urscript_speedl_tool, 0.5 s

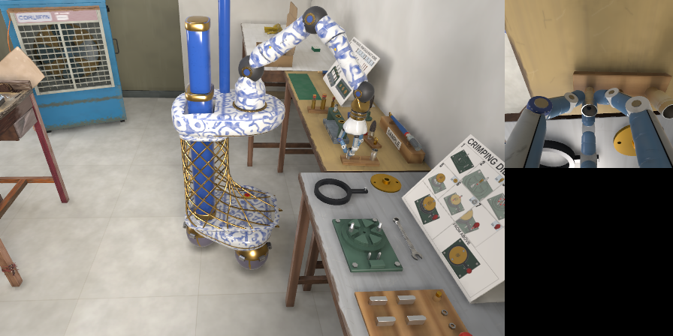R 422 720 1182, 0 100 -1, 87 0 -50, 15, tips 0 -14 146, 14 8 146, -14 8 146. Base. Camera 1572, 2 57 82, 100 -4 0

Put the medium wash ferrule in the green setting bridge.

speedl(in_tool([0.000, -0.001, -0.062, -0.02, -0.01, -0.04]), a=5)
rq_move(255)
set_thumb([0.000, 0.000, 0.000])
set_index([0.000, 0.000, 0.000])
set_middle([-0.001, 0.002, 0.001])
set_base([0.000, 0.000, 0.000])
